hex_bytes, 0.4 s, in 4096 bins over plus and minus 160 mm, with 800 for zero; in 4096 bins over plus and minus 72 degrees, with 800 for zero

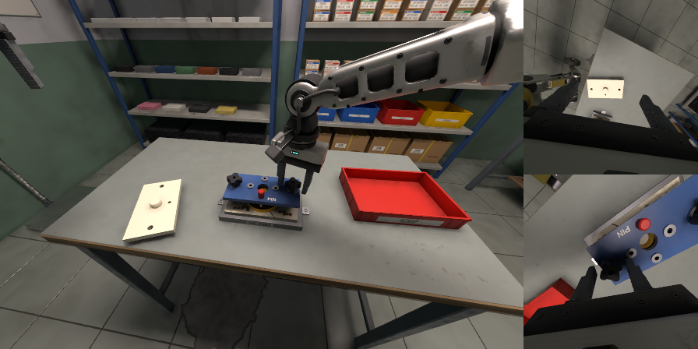R 78 299 317, 0 100 0, -88 0 48, 52. L -431 78 306, 0 100 0, -4 0 100, 110. Base. Head 1 40. Camera 400, 0 64 76, 100 0 0

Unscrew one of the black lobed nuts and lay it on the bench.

8008008007FE7FFA21FFF800800800800800800000800800800800800
